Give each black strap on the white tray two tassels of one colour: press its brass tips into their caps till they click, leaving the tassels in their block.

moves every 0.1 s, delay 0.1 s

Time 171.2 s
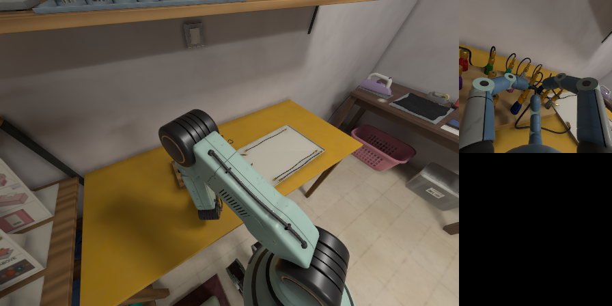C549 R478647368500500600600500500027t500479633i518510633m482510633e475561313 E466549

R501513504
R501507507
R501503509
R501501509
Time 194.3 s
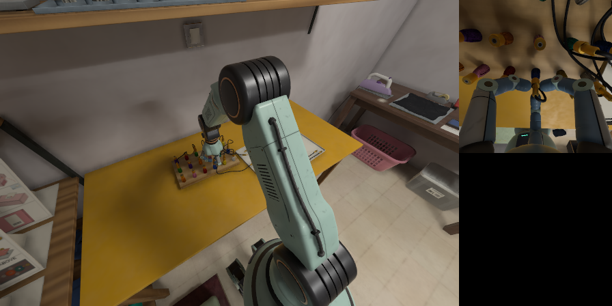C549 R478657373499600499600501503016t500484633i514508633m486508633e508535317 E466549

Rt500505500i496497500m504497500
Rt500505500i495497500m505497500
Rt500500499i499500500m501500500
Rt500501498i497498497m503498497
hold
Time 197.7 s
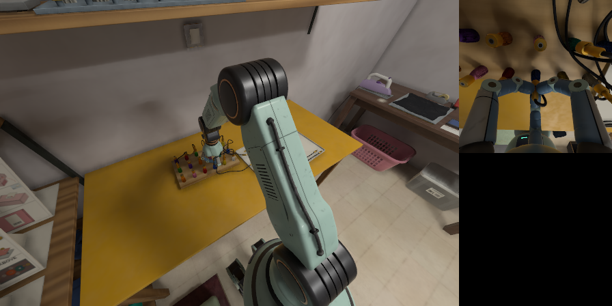C549 R477659373499600500600501503005t500489630i509505630m491505630e507536319 E466549

hold
R500511500
hold
Rt500505499i492495497m508495497
Rt500511495i486492490m515491490
Rt500516490i480488482m521488482
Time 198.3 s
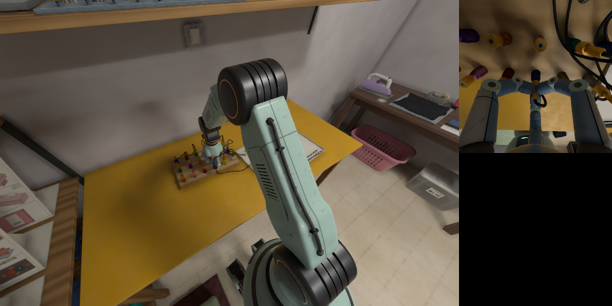C549 R477659373499600500600501503005t500490629i508505629m491505629e507536319 E466549

Ri480488482
Ri480488483
hold
hold
R500504500
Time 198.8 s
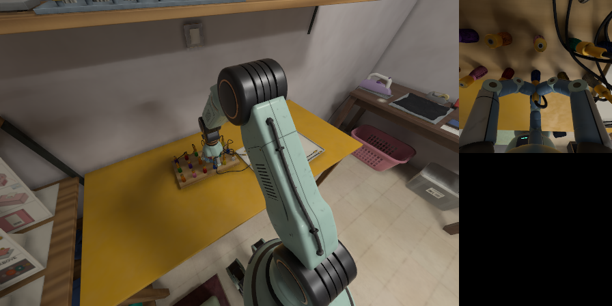C549 R477659373499600500600501503003t500491628i508505629m491505629e507537319 E466549

R500500500
R500499500
hold
hold
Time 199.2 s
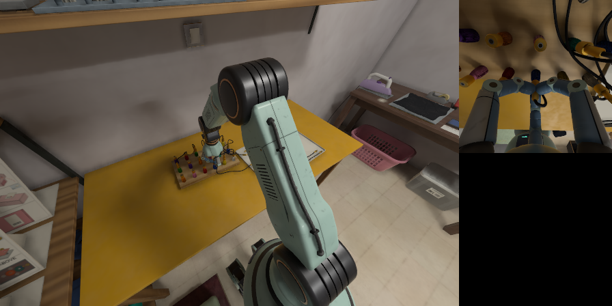C549 R478659373499600499600501503003t500491630i508504630m491505630e508536318 E466549

hold
R498500501500500498500
R497500501500500497500
R497500500501500496500
R497500499501500496500
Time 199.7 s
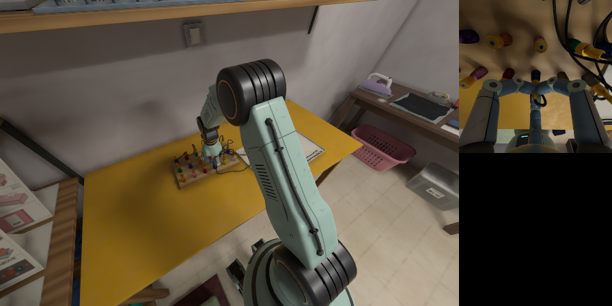C549 R477659373502600499600498503003t500491630i508504630m491505630e507537318 E466549

R496500500500499496500
R497500500500500496500
hold
hold
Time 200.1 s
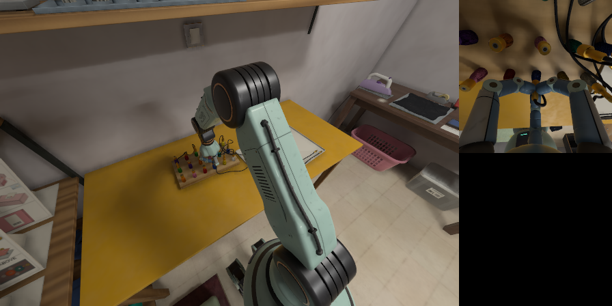C549 R476659373508600500600492503003t500491630i508504630m491505630e504538318 E466549

Rt500515488i480488480m521487480
hold
hold
R498500500500500499500
R497500500500500498500
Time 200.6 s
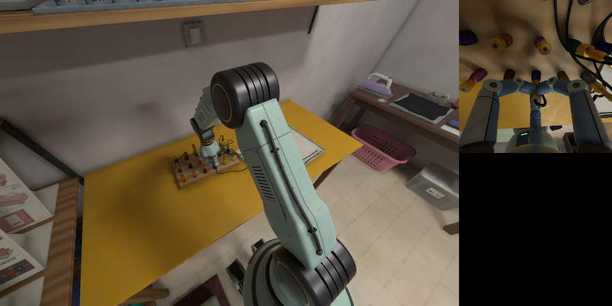C549 R476659373509600500600491503003t500491630i508504630m491505630e504538318 E466549

hold
hold
R499500500500499499500
R498499500
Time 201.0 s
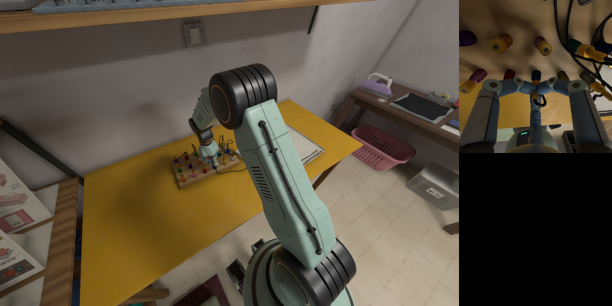C549 R475659373510599500599490503003t500491630i508504630m491505630e503539318 E466549

R498498500500500499500
R498497500
hold
hold
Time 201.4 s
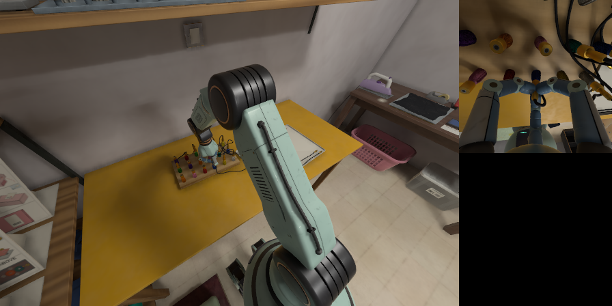C549 R475659373512599500599488504003t500491630i508505630m491505630e503539318 E466549

hold
R498496500
hold
R498496500
R498496500
hold
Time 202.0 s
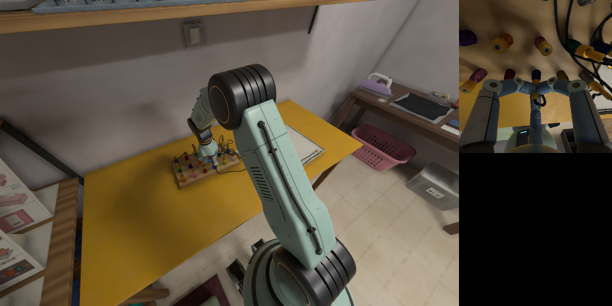C549 R475658373512599500599488504003t500491630i508505630m491505630e503539318 E466549

hold
R499496500
R499495500
R499495499
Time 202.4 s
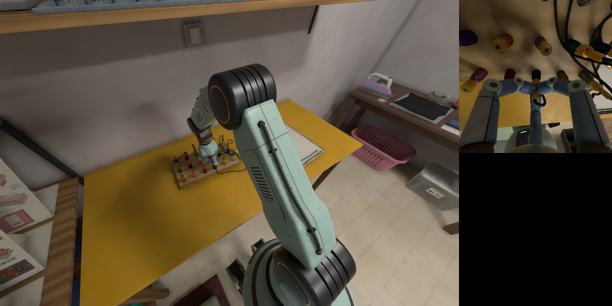C549 R475658373512599500599488504003t500491630i508505630m491505630e503539318 E466549

R500496500
R500497500
R501497500
R501497500
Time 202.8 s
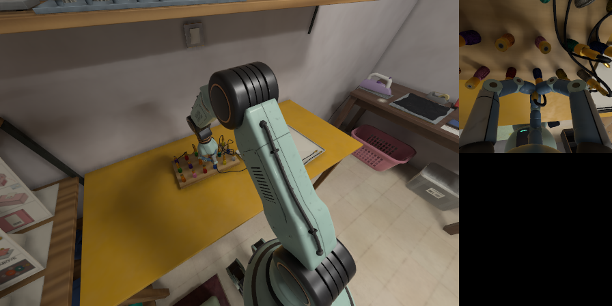C549 R475656373512599500599488504003t500491630i508504630m491505630e504537317 E466549

R501497500500500501500
hold
hold
hold
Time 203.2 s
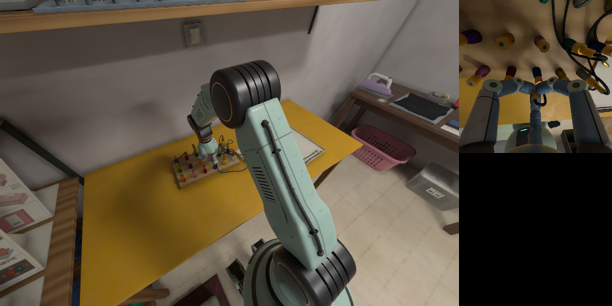C549 R475655373511599500599489504003t500491630i508504630m491505630e504537316 E466549

R502489496
R504478490
R508474481
R511473474
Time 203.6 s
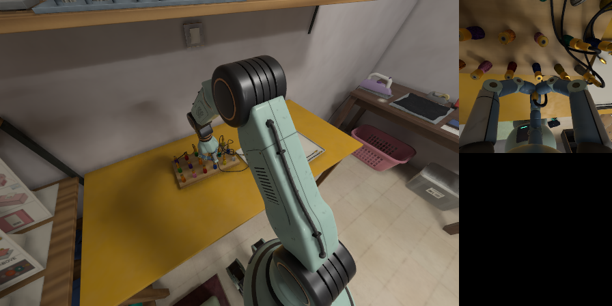C549 R477648370511599500599489504003t500491630i508504630m491505630e507531311 E466549

R513472467499499501500
R514472461499498501500
R510474455499496501500
R504477452498495501500
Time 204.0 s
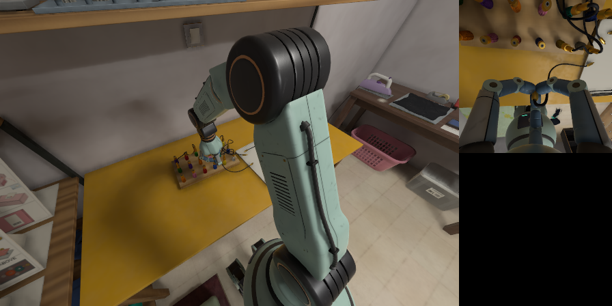C549 R482636354509600501599491506003t500491630i508504630m491505630e516519295 E466549

R497482452498493501500
R491486451498491501500
R485488451498489502500
R481490452497487502500
